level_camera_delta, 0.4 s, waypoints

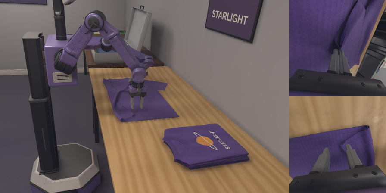R -8 616 1189, 0 100 -1, -96 0 -28, 44. L -73 661 1682, -62 76 -19, -73 -65 -22, 3. Base. Camera 1494, 3 42 91, 100 -6 0

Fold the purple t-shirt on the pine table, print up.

R477533508500500500500 L500500500500500500501 B500500500
